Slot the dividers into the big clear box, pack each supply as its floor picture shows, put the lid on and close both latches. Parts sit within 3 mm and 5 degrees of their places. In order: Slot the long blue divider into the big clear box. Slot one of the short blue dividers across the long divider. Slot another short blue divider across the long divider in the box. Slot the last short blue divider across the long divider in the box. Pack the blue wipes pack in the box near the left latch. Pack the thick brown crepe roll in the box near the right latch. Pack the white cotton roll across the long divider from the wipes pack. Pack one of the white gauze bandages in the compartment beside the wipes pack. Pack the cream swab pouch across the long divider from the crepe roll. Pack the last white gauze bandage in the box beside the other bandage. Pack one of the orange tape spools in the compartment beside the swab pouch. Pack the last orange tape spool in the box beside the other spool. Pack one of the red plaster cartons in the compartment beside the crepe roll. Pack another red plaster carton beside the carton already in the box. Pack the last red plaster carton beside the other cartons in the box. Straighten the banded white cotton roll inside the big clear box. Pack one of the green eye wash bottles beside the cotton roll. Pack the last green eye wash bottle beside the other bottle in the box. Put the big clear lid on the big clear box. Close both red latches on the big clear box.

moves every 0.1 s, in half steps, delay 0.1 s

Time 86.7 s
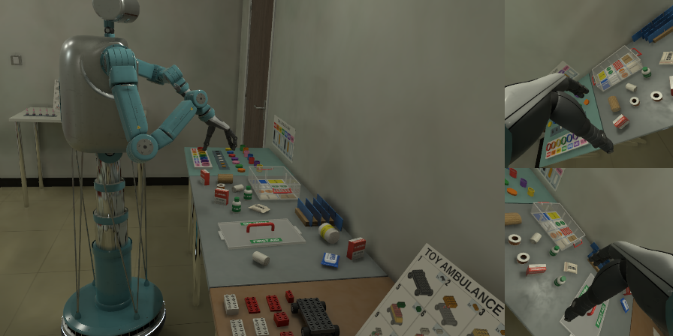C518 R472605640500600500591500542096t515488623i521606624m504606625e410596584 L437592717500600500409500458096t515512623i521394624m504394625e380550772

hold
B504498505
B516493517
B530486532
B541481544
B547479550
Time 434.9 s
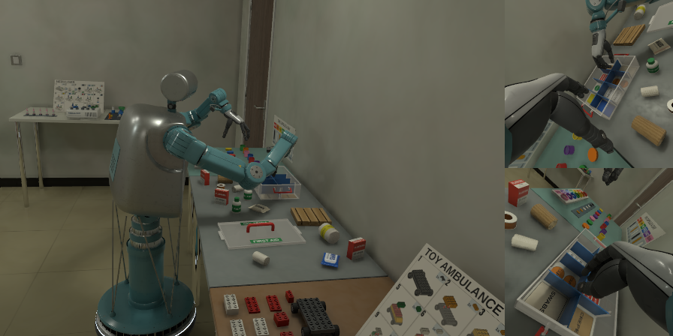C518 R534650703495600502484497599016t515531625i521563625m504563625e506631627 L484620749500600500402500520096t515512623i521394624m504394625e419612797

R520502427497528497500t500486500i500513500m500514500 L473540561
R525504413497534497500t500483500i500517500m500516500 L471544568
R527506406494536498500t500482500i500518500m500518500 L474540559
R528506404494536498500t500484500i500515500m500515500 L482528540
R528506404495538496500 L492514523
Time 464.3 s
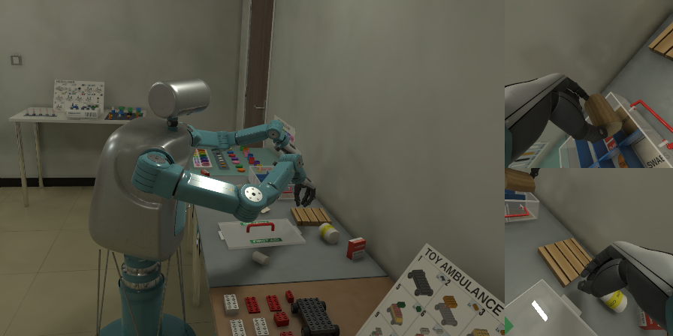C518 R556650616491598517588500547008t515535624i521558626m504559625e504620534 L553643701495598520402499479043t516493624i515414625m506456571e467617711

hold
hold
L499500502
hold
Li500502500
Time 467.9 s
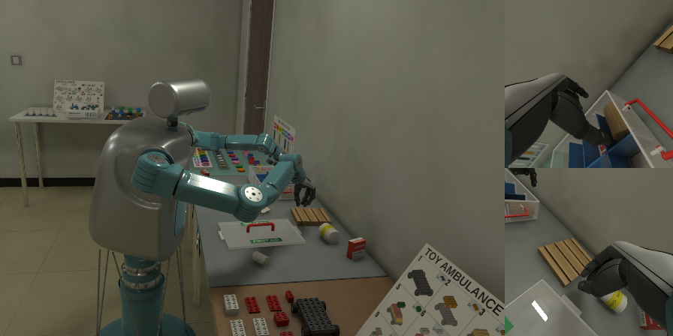C518 R557650616491598517588500547008t515535624i521558626m504559625e504620534 L553649702516595525405522480058t515503624i515403626m506456574e456618716

hold
hold
hold
hold
L501502498497500501500t500499500
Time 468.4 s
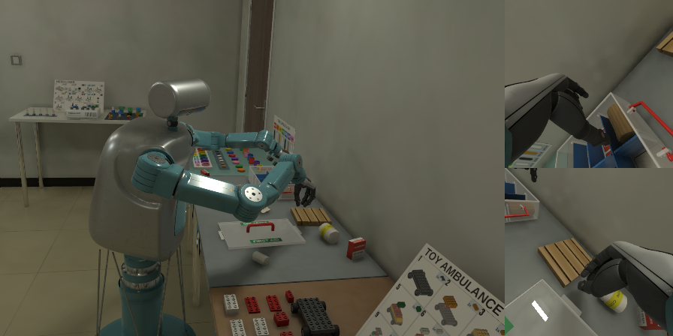C518 R557650616491598517588500547008t515535624i521558626m504559625e504620534 L553648702516595525405522479058t515503624i515403626m506456574e456618716

L503504497495502503500t500494500i500506500
L504504495492502504500t500489500i500511500
L504506495492502506500t500489500i500511500
L503506497492500506500t500489500i500510500
L503504497494500504500t500490500i500511500
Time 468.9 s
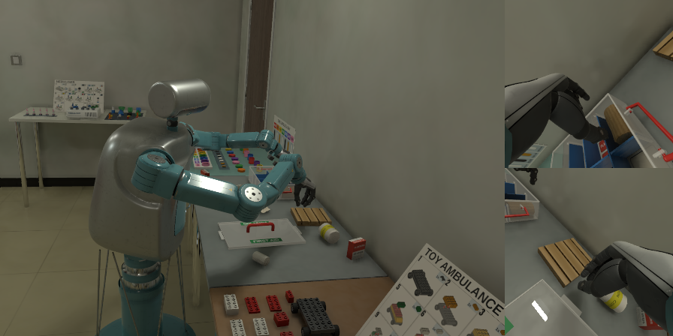C518 R557650616491598517588500547008t515535624i521558626m504559625e504620534 L553649700513597519404517479040t515491625i515416626m506456574e458619716

L501504496494500504500t500490500i500511500
L501506496492502504500t500491500i500512500
L503506497492502506500t500491500i500511500
L503506497492500506500t500491500i500507500
L503506497492500504500t500500499i500504499
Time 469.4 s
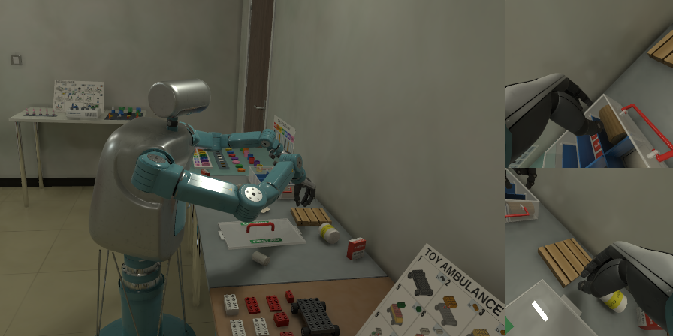C518 R557650616491598517588500547008t515535624i521558626m504559625e504620534 L554651699508599512403511479017t515477625i515432626m506456574e459620715

L503506497494502504500t501495499i501508498m500500499
L503506497494502504500t500497500i500501500m500500501
L503506497494500504500t500495499i500504499m500500499
L503506499492500506500t501492498i501507498m500500497
L501506498492502506500t499500500i499500500m500500501
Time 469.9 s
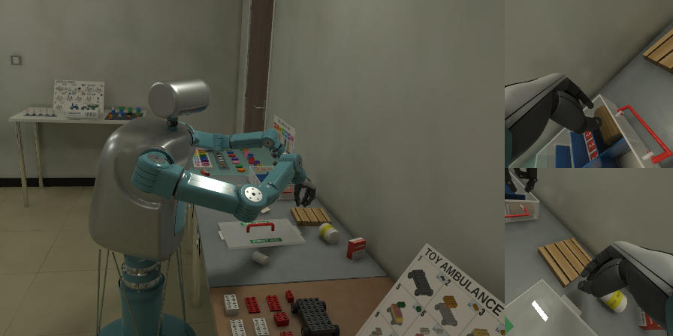C518 R557650616491598517588500547008t515535624i521558626m504559625e504620534 L554652698505600507402506479010t515472624i516437625m506456573e461620714

L501506498492502504500t500497500i500502500m500500501
L502506501494500504500t499503502i499494502m500500502
L502506501494500504500t500502501
L500506500
L500502500497500501500
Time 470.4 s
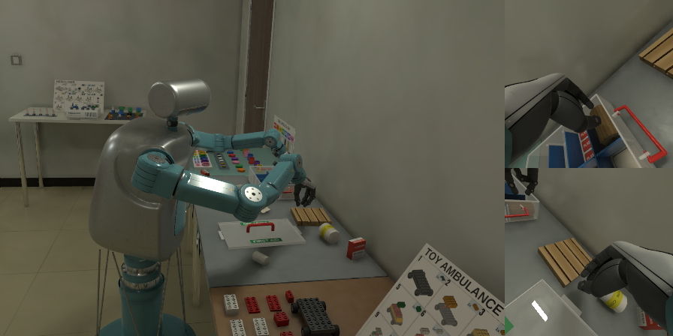C518 R557650616491598517588500547008t515535624i521558626m504559625e504620534 L555654698501600501402501480011t515472624i515435626m506456574e462621713

hold
hold
hold
L500518500e497498503
L501534498
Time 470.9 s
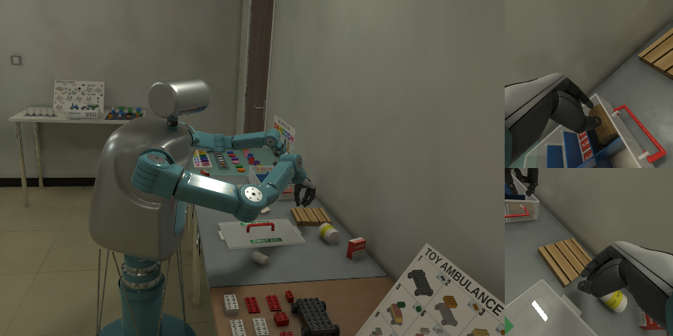C518 R556650616491598517588500547008t515535624i521558626m504559625e504620534 L554655698500600500402500480011t515472625i515435626m506456574e462621713

L500536500
L500530500
L500524500
L500518500
L500510500
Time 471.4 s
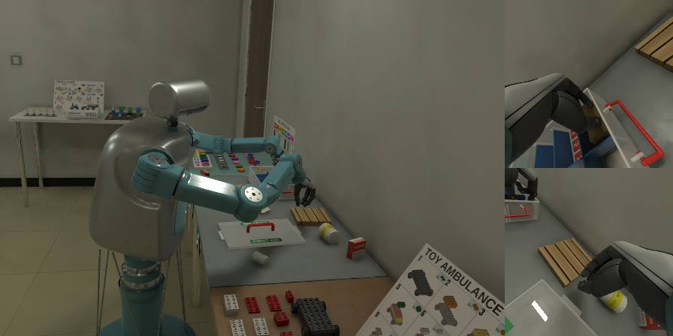C518 R557650616491598517588500547008t515535624i521558626m504559625e504620534 L555662698500600500402500480011t515472624i515435626m506456574e461623713

hold
L501504503
L505502504
hold
L500502500
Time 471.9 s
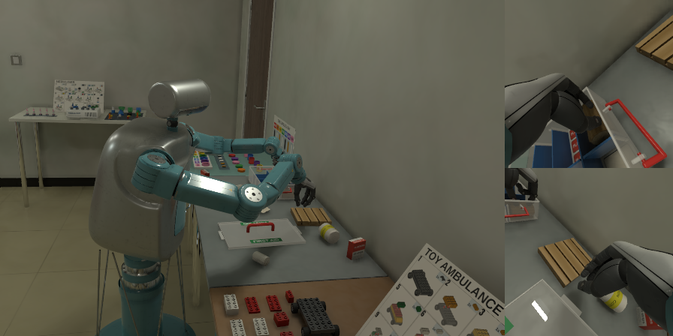C518 R557650616491598517588500547008t515535624i521558626m504559625e504620534 L555663698500600500402500480011t515472624i515435626m506456574e461623713

L494502500i500499500
L490502499500498500500
L486502497i500499499
L485502499i499499499
Lt499501500
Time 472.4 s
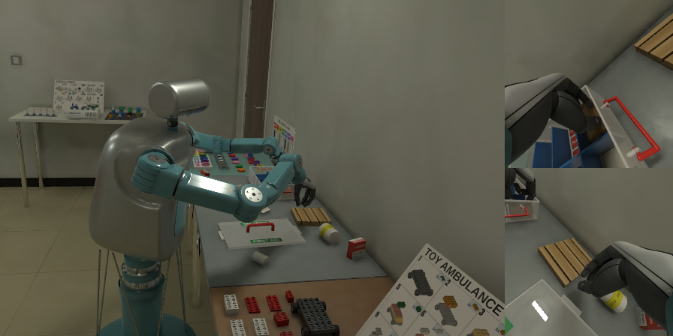C518 R557650616491598517588500547008t515535624i521558626m504559625e504620534 L553663698500600500402500479011t515471624i515434625m506456574e459622714

hold
L508500503t500499500i500499500
L516500503t501496499i501502500m500500498
Lm500500497
L506498500m500500497
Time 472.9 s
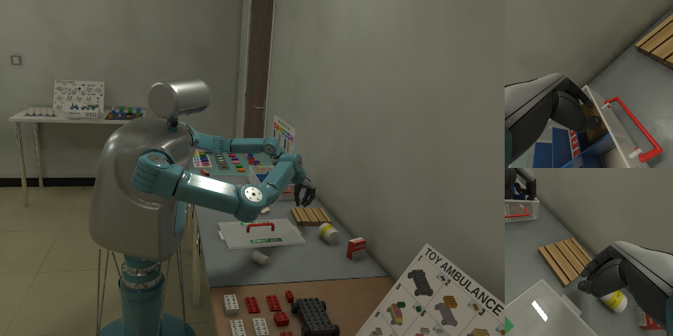C518 R557650616491598517588500547008t515535624i521558626m504559625e504620534 L554663698500600500402500479009t516469624i516435625m506456572e461623713

L502488501m500500497
L500476500m500500497
L500458500i500501500
L499446502t499504501i499499501m500500502
L500450500m500500502
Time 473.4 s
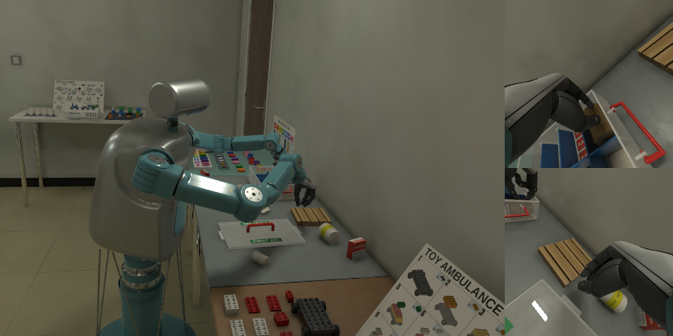C518 R557650616491598517588500547008t515535624i521558626m504559625e504620534 L554655698500600500402500479007t516468623i516435625m506456569e462621713

L500464500m500500502
L500482500m500500502
Lm500500502
Lm500500502
Lm500500502
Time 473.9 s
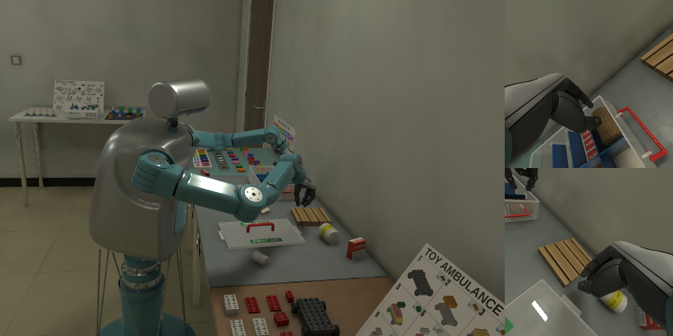C518 R557650616491598517588500547008t515535624i521558626m504559625e504620534 L554650698500600500402500479011t515472624i515434626m506457573e463619713

hold
L498504506506498502500
L494510517516496503500
L493516527524496504500
L491518533525494506500
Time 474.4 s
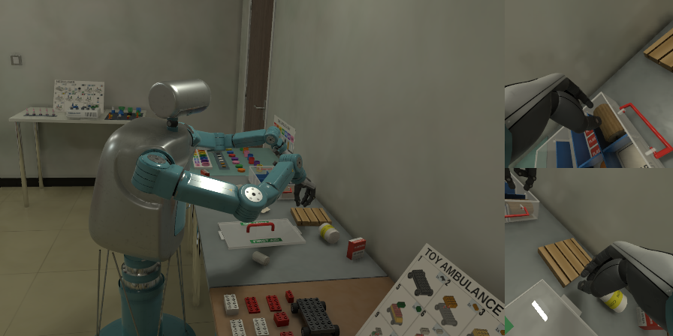C518 R557650616491598517588500547008t515535624i521558626m504559625e504620534 L553652703498599512403500477011t515472624i515434626m506457574e463619713

L493524527521496505500
L497534514
L499538504
L500534500
L501528498
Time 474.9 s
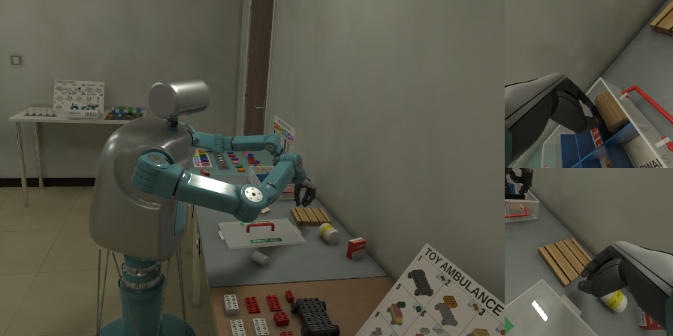C518 R557650616491598517588500547008t515535624i521558626m504559625e504620534 L552661706496598519403500476011t515472624i515434626m506457574e462621713

L500520500
L500514500
hold
hold
L504500499500504500500
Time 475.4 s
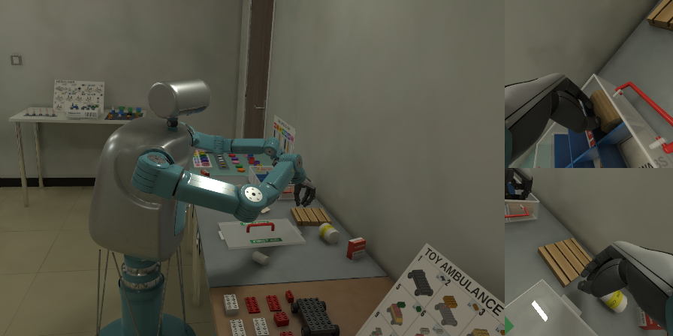C518 R556650616491598517588500547008t515535624i521558626m504559625e504620534 L552663706496598519403501476011t515472624i515434626m506457574e461622713

L506500500i500500499
Lt501501500
L498502499500502500500
L492502497500504500500
L489502496500504500500
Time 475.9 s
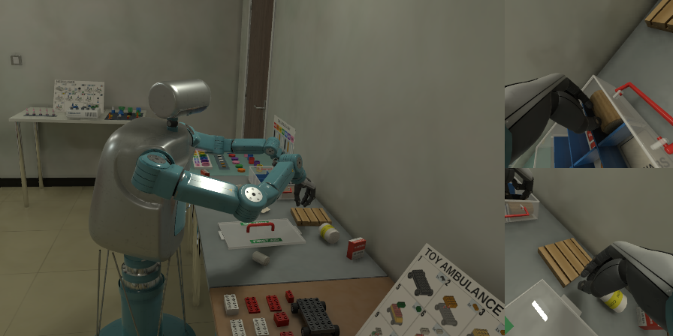C518 R556650616491598517588500547008t515535624i521558626m504559625e504620534 L552663705496598519402501479012t515472624i515434625m506457574e461622713

L487500496500504500500
L489500496i500499501
hold
L504502501
L513502504
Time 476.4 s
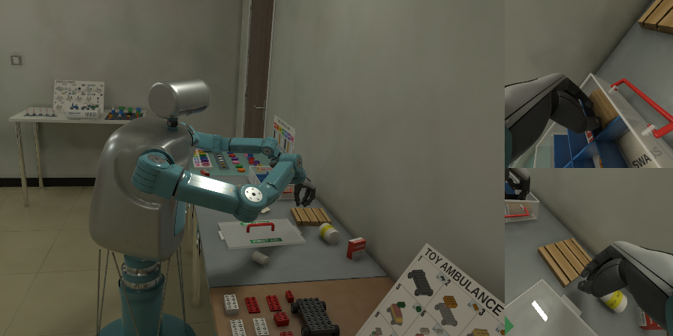C518 R556650616491598517588500547008t515535624i521558626m504559625e504620534 L551663705497598519402501480012t515472624i515433626m506457574e459622714

L514502503i500501500
hold
L502494501
L502482501
L502466501
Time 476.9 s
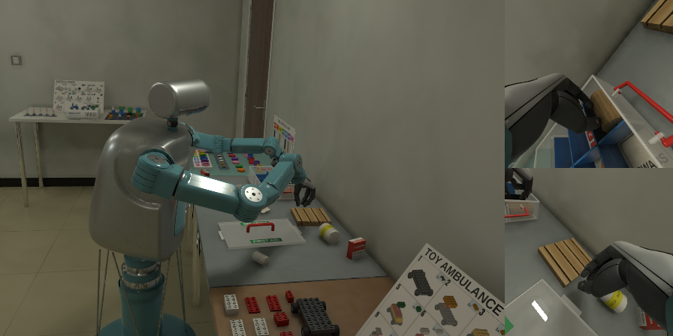C518 R557650616491598517588500547008t515535624i521558626m504559625e504620534 L553661705497598519402501480012t515473624i515434626m506457574e461622713

L500450500
L499448502t500499500
L500456500
L500472500
hold
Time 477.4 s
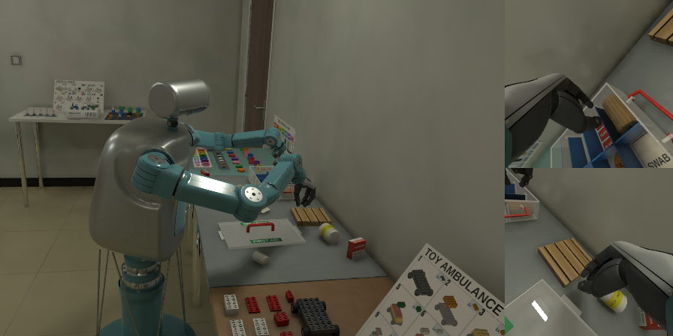C518 R557650616491598517588500547008t515535624i521558626m504559625e504620534 L552650705497598519402501480012t516472624i515434626m506457574e463619714

L500498500
hold
hold
L503504492490498499500e497494503
L505510485480496497500
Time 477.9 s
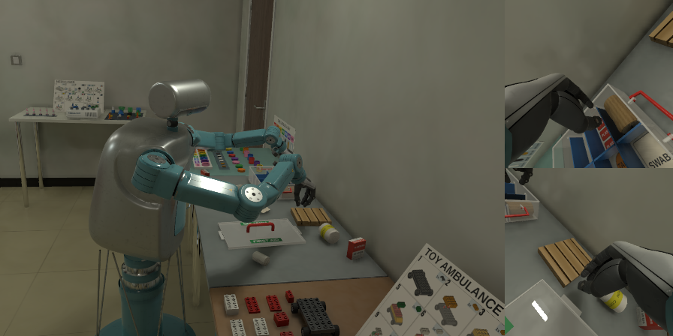C518 R557650616491598517588500547008t515535624i521558626m504559625e504620534 L553650705497599517402500480011t516472624i515434626m506457574e463618714

L504516487474496496500
L501522490475496494500
L502528494485498495500
L501534498
L500534500
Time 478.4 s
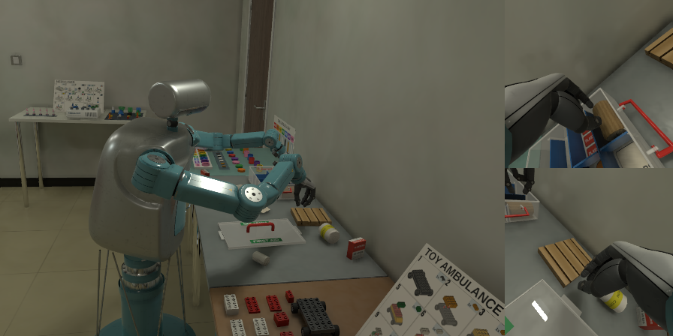C518 R556650616491598517588500547008t515535624i521558626m504559625e504620534 L554657702500600501403500477011t516472624i515434626m506457574e460620714

L500528500
L500522500
L500518500
hold
L498504499
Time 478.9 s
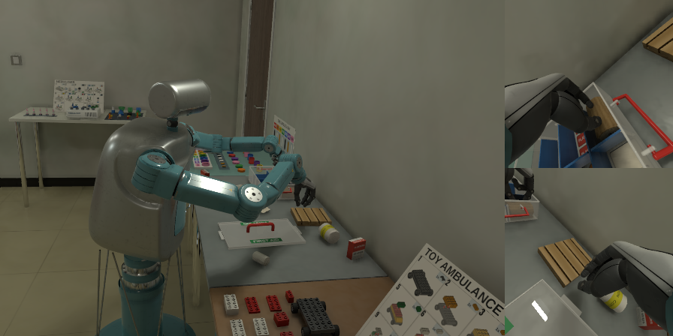C518 R556650616491598517588500547008t515535624i521558626m504559625e504620534 L553662702500600501403500477011t515472624i515434626m506457574e459621714

L496502499499502502500
L492502497499506502500
L494502500500506500500t499501500
L496500501i500500499
L498492499
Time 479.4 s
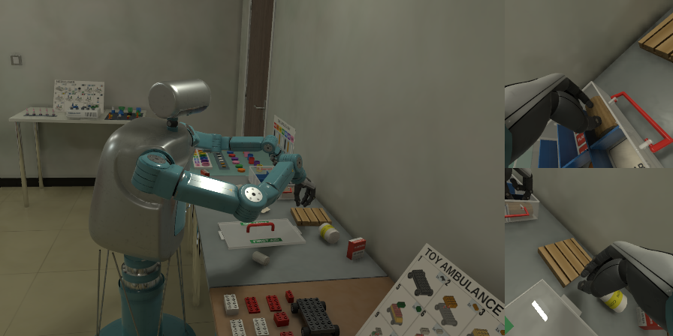C518 R556650616491598517588500547008t515535624i521558626m504559625e504620534 L552662701500600501402500480011t515472624i515434626m506457574e458621715

L500478500
L500460500
L500448500
L500454500
L500466500i500500501
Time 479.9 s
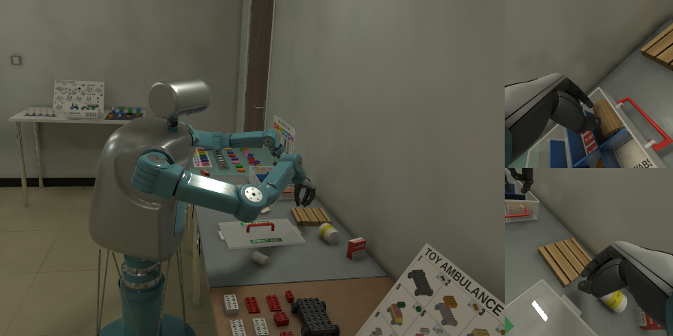C518 R556650616491598517588500547008t515535624i521558626m504559625e504620534 L552652701500600501402500480012t515472624i515434625m506457574e459618715

L500482500
hold
hold
hold
L503506491
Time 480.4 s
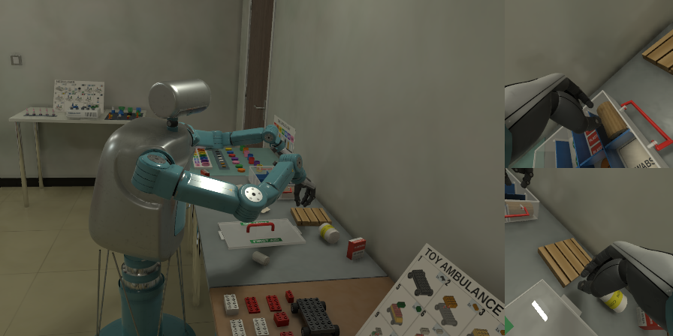C518 R557650616491598517588500547008t515535624i521558626m504559625e504620534 L552650701500600501402500480012t515472624i515434626m506457574e460618715

L506510481500502500500
L507518479500504500500
L506524483
L503532491500502500500
L501536496
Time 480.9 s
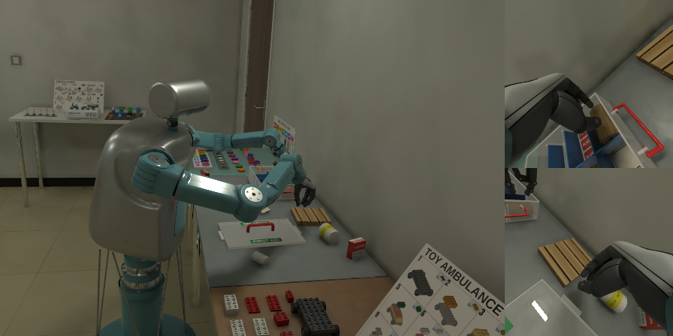C518 R557650616491598517588500547008t515535624i521558626m504559625e504620534 L554655697500600501402500482012t515472624i515434626m506457574e461620714

L500536500
L500532500
L500524500
L500518500
hold
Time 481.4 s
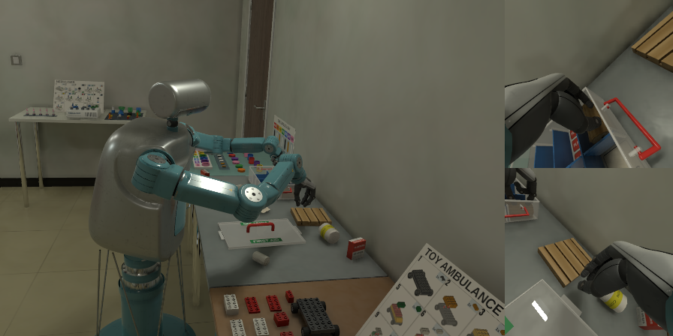C518 R556650616491598517588500547008t515535624i521558626m504559625e504620534 L554663697500600500402500483012t515472624i515434626m506457574e460623713

hold
L506502502500498500500
L511502504500496500500t501500500
L509502503500496500500
Li499499499
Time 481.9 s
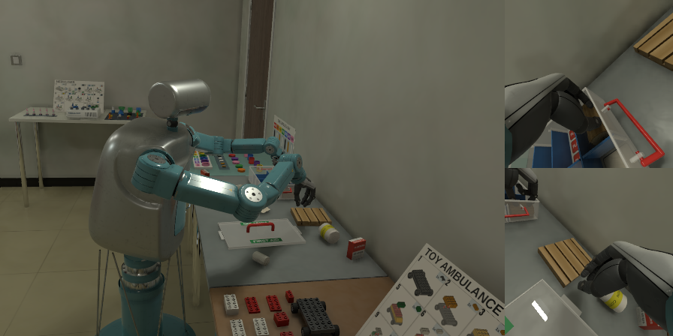C518 R557650616491598517588500547008t515535624i521558626m504559625e504620534 L555663698500600500402500480012t515473624i516435626m506457574e461623713

L496502501500498500500
L489502501
L485502499500496500500
L485500499
L490500499i500499501
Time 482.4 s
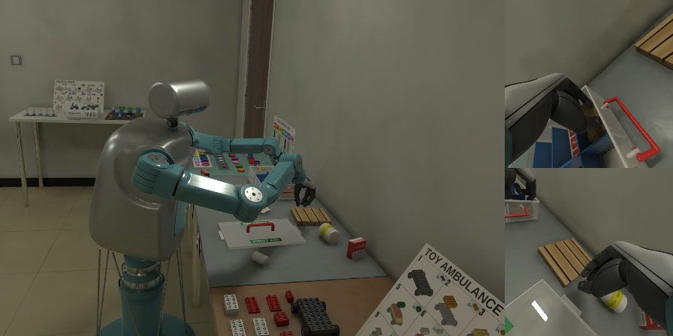C518 R557650616491598517588500547008t515535624i521558626m504559625e504620534 L553663698500600500402500478012t516472624i515434625m506457574e459623714

L498502499
L508502501t499500501i500500501
L516502503
L514502503i500501500
L506498502
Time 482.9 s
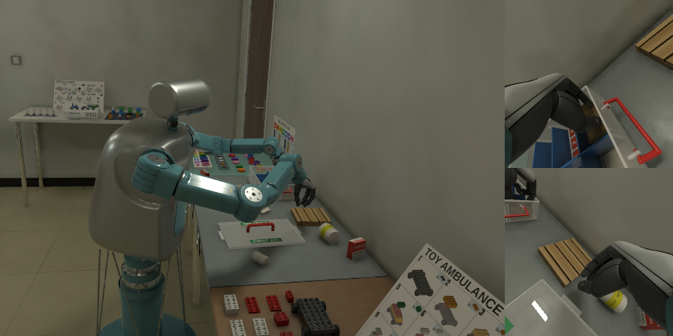C518 R557650616491598517588500547008t515535624i521558626m504559625e504620534 L554663698500600500402500478012t515473625i515434626m506457574e461623713

L502488501
L500474500
L500458500t500499499
L500448500t500500499
L500452500
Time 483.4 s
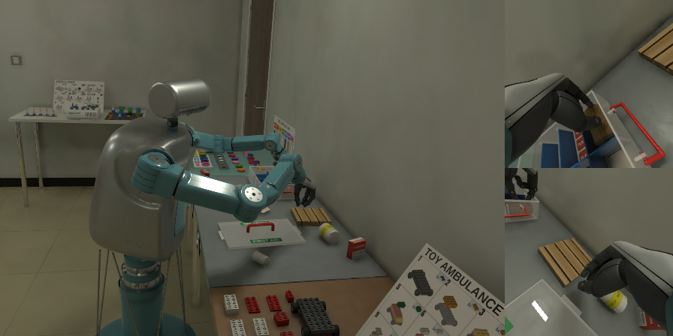C518 R556650616491598517588500547008t515535624i521558626m504559625e504620534 L555654698500600500402500478011t515472624i515434626m506457574e462621713

L500464500
L500480500
hold
hold
hold
R491494478498498499500 L508502477503508499500t500505500i500495500
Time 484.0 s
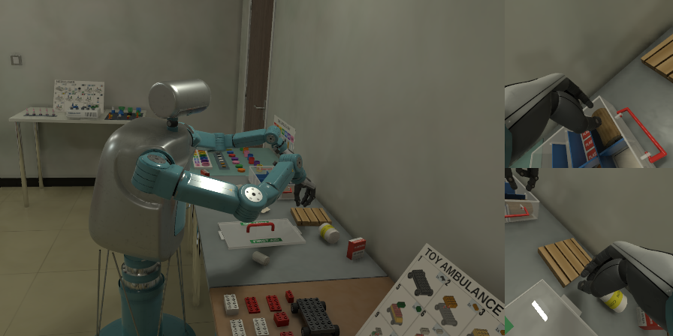C518 R557650616491598517588500547008t515535624i521558626m504559625e504620534 L555650698500600500402500478012t515472624i515434626m506457574e463620713

R479486455496498499500 L514502452505518497500t500511500i500489500
R469480428497498497500 L518502428508526496500t500516500i500484500
R461476415495496496500 L519502418508532494500t500518500i500482500e528510480
R457474408492494497500 L523502413510534495500t500518500i500482500e534510475
R458474406492494497500 L523504413510534495500t500518500i500483500
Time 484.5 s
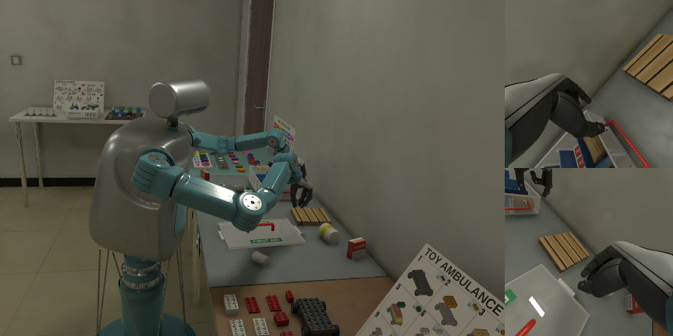C518 R549645600494599513587499549008t515535624i521558626m504559625e503622516 L559651682504600506400504499039t515490624i515415626m506457574e470623708

R458474404492496497500 L524504411508536494500t500514500i500488500
R456474403492496497500 L522502410508536494500i500494499
R456472405492494497500 L521502412510534495500
R456472405492494499500e467480415 L523504413510534495500
R458472406492494499500 L523504413508534494500
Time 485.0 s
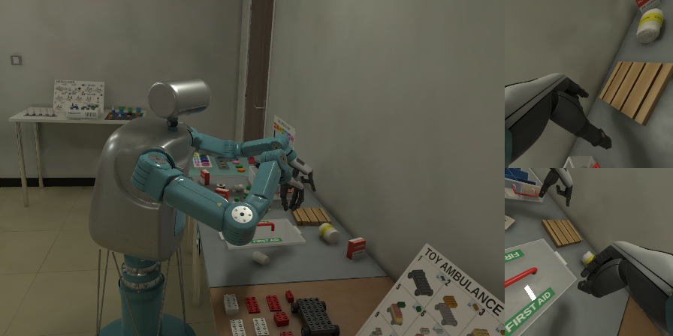C518 R538638574497600507585499553008t515535624i521558626m504559625e496620493 L565651659511599513405507531062t515507624i515404626m506457574e481626698

R458472404492496497500 L523502413508534494500
R458474406494496498500 L521502412510534495500
R462476413494496498500 L521502412511534493500
R470480433494496498500 L522504415508534494500
R479486455 L522504415508534494500
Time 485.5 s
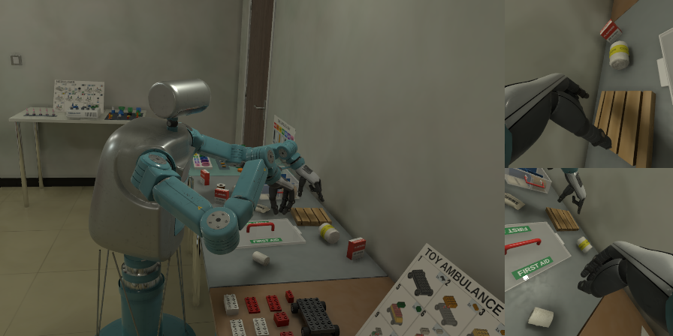C518 R528631550500600501583499556008t515535624i521558626m504559625e483615474 L572652636521596517420507560062t515507624i515404627m506457574e491627685

R491494478497498501500 L522504415508534494500
L521504412510536495500
R500500500 L523502413510536495500
L522502415508534494500
L520504416509534492500
